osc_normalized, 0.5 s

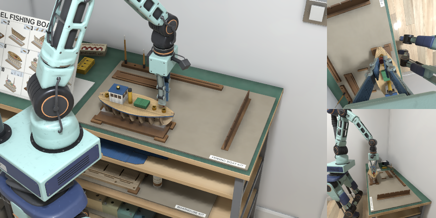R 405 -86 959, 1 0 -100, -96 -29 -1, 14. Camera -630 -931 2017, 60 49 -64, 64 -77 0

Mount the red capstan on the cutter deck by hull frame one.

[-0.004, -0.012, -0.024, 0.000, 0.000, 0.000, 1.00]
